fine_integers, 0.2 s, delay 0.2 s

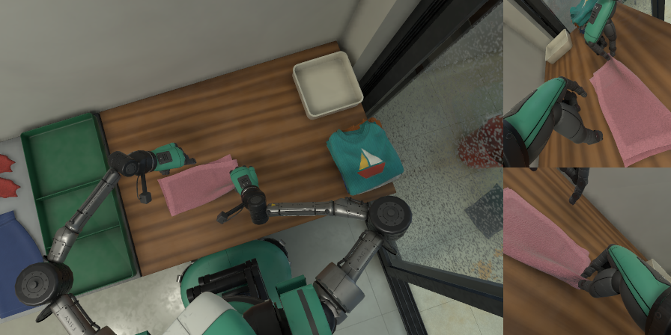R 445 -162 49, 6 0 -100, 100 8 6, 0, tips 16 37 125, 18 53 126, 6 45 63, -11 43 56, -22 42 51. L 542 1 104, -1 -2 -100, -5 100 -2, 50, tips 15 -2 125, 15 -92 125, 7 -43 74, -10 -41 66, -22 -39 60. Base. Camera 301 -155 1164, 16 -5 -99, -32 -95 0
44513,-16243,4878,21025,22780,614,0,1595,3714,12530,1752,5349,12630,625,4471,6278,-1054,4330,5572,-2186,4182,5095,54234,66,10419,775,-31324,315,5022,1531,-217,12451,1538,-9154,12524,661,-4323,7404,-978,-4055,6555,-2164,-3948,5952,0,0,0

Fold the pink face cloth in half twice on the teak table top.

44721,-16218,3666,20065,21713,2737,2,1603,5207,12048,1924,3748,12016,626,4450,6348,-1078,4367,5540,-2110,4092,5171,54256,56,10430,775,-31326,312,4996,1528,-290,12451,1544,-9084,12519,659,-4320,7410,-980,-4058,6542,-2147,-3949,5957,1,20,4
